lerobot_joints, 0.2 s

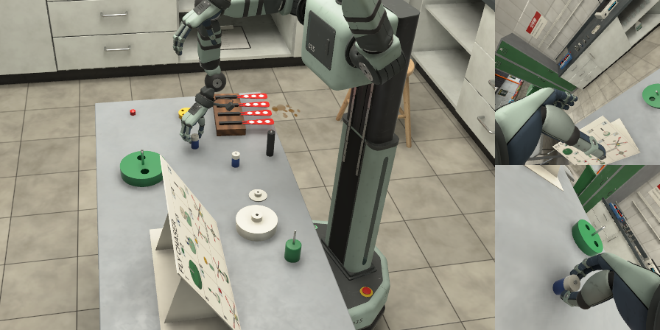R joints 98 3 -16 110 -35 45 -32, 427 -234 40, 0 0 -100, 97 24 0, 27, tips 13 18 105, 20 57 106, 5 58 105, -9 34 55. L joints 152 8 56 85 63 -27 -14, 530 54 539, 0 0 -100, -100 0 0, 81, tips 13 10 103, 18 -89 104, 3 -89 105, -11 -90 102. Torso joints 814. Base. Camera 1064 1405 1292, -36 -70 -61, -90 43 4
{"right_j1.pos": 97.9, "right_j2.pos": 2.9, "right_j3.pos": -16.2, "right_j4.pos": 110.2, "right_j5.pos": -34.8, "right_j6.pos": 45.0, "right_j7.pos": -31.8, "right_grip.pos": 34, "right_thumb_x.pos": 12.9, "right_thumb_y.pos": 18.2, "right_thumb_z.pos": 104.6, "right_index_x.pos": 19.6, "right_index_y.pos": 57.4, "right_index_z.pos": 105.6, "right_middle_x.pos": 5.2, "right_middle_y.pos": 58.5, "right_middle_z.pos": 105.4, "right_ring_x.pos": -8.6, "right_ring_y.pos": 33.9, "right_ring_z.pos": 55.4, "left_j1.pos": 152.0, "left_j2.pos": 8.2, "left_j3.pos": 56.4, "left_j4.pos": 84.6, "left_j5.pos": 62.6, "left_j6.pos": -27.2, "left_j7.pos": -14.3, "left_grip.pos": 100, "left_thumb_x.pos": 12.6, "left_thumb_y.pos": 10.3, "left_thumb_z.pos": 103.3, "left_index_x.pos": 17.7, "left_index_y.pos": -89.0, "left_index_z.pos": 104.3, "left_middle_x.pos": 3.4, "left_middle_y.pos": -89.5, "left_middle_z.pos": 105.3, "left_ring_x.pos": -10.6, "left_ring_y.pos": -90.1, "left_ring_z.pos": 102.1, "t1.pos": 813.7, "forward.pos": 0.0, "left.pos": 0.0, "turn_left.pos": 0.0}

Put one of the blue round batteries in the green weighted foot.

{"right_j1.pos": 97.9, "right_j2.pos": 2.9, "right_j3.pos": -16.2, "right_j4.pos": 110.1, "right_j5.pos": -34.8, "right_j6.pos": 45.0, "right_j7.pos": -31.8, "right_grip.pos": 22, "right_thumb_x.pos": 12.9, "right_thumb_y.pos": 23.2, "right_thumb_z.pos": 104.6, "right_index_x.pos": 19.5, "right_index_y.pos": 51.4, "right_index_z.pos": 105.6, "right_middle_x.pos": 5.2, "right_middle_y.pos": 53.5, "right_middle_z.pos": 105.4, "right_ring_x.pos": -8.6, "right_ring_y.pos": 33.1, "right_ring_z.pos": 55.4, "left_j1.pos": 152.0, "left_j2.pos": 8.2, "left_j3.pos": 56.4, "left_j4.pos": 84.6, "left_j5.pos": 62.6, "left_j6.pos": -27.2, "left_j7.pos": -14.3, "left_grip.pos": 100, "left_thumb_x.pos": 12.6, "left_thumb_y.pos": 10.3, "left_thumb_z.pos": 103.3, "left_index_x.pos": 17.7, "left_index_y.pos": -89.0, "left_index_z.pos": 104.3, "left_middle_x.pos": 3.4, "left_middle_y.pos": -89.5, "left_middle_z.pos": 105.3, "left_ring_x.pos": -10.6, "left_ring_y.pos": -90.1, "left_ring_z.pos": 102.1, "t1.pos": 813.7, "forward.pos": -0.1, "left.pos": 0.1, "turn_left.pos": 0.0}
